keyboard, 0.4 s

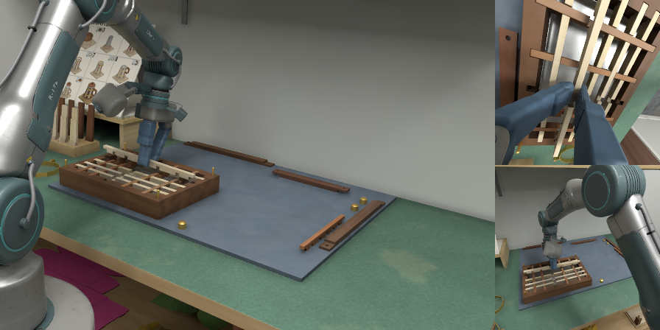R -225 430 1264, -14 98 -16, -54 -21 -82, 9. Base. Camera 506, 2 32 95, 100 -6 0

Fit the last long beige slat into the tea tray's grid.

> d1 f4 k1 x8
